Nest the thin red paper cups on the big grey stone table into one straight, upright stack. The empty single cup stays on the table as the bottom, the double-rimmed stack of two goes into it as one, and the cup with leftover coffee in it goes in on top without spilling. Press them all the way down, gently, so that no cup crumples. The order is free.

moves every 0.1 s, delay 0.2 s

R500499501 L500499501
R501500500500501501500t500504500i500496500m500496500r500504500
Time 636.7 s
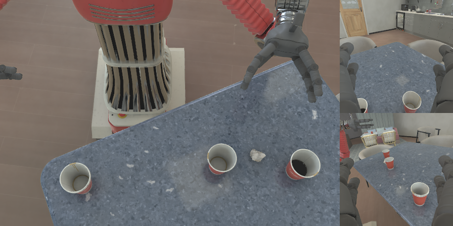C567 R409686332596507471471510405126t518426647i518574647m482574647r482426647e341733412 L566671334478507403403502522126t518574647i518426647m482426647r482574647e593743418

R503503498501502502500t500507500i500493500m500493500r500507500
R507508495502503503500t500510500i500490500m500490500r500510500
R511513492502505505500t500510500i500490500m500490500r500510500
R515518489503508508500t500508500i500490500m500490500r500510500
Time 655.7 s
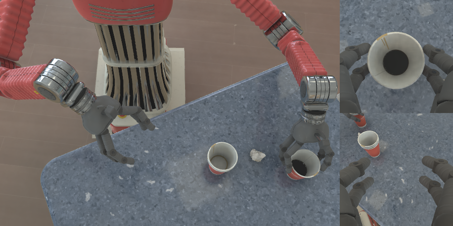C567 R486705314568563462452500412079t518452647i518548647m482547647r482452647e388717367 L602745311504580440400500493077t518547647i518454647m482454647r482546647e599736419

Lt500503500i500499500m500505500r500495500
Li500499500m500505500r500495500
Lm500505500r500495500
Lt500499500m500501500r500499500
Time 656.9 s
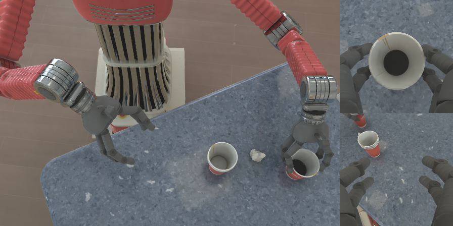C567 R486705314568563462452500412079t518452647i518548647m482547647r482452647e388717367 L602746311504580440400500493070t518544647i518458647m482462646r482539647e599736419

L497486501
L496482501
L494477501
L491471501500501500500
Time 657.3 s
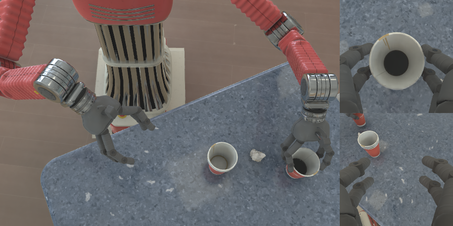C567 R486705314568563462452500412079t518452647i518548647m482547647r482452647e388717367 L601741311504580440400500493069t518544647i518459647m482462646r482539646e599735418

L486466502500502500500
L482463503500502500500
L477463503500503500500
L473466503500504500500
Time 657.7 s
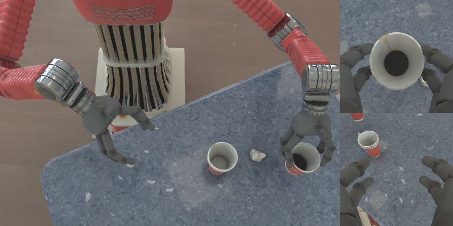C567 R487705314568563462452500412079t518452647i518548647m482547647r482452647e388717367 L596728312503580440400500495069t518544647i518459647m482463646r482539646e600730412

L470471503500506500500
L467475503500507500500e497490486
L464480503500507501500e502487491
L461485504500508501500e502487493
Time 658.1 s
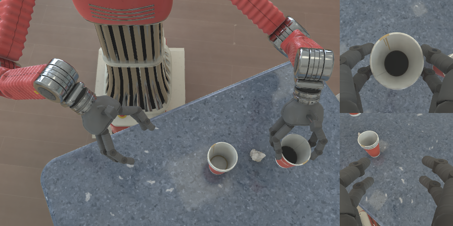C567 R486705314568563462452500412079t518452647i518548647m482547647r482452647e388717367 L582715313498580440400501503068t518544647i518459647m482463646r482539646e598725405

L459491504500509500500e503488495
L457495504500509500500e499493492
L459499504500509501500
L460500503500509501500
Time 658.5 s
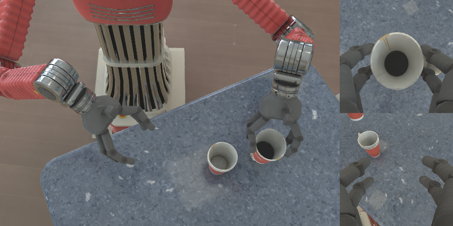C567 R486705314568563462452500412079t518452647i518548647m482547647r482452647e388717367 L562712314490580441401501517068t518543647i518460647m482463646r482538646e599720402

L466500503500508500500m500504500
R500498501 L471502503500507500500
L478503502500505501500
L482505502500504501500
